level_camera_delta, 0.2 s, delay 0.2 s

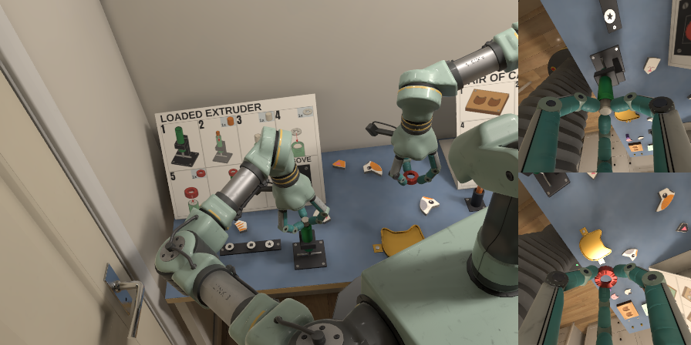R 219 868 761, 0 100 -1, 83 1 56, 28, tips 0 -20 146, 20 12 146, -21 11 146. L -21 926 699, 20 98 -6, -19 10 98, 17, tips 0 18 132, 14 -8 132, -14 -8 132. Base. Camera 1079, -10 73 68, 99 14 0

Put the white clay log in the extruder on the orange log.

R500500500500500500485t500508497i490493495m512495495 L492481504500501500523t500511501i510494500m489494500 B500500500
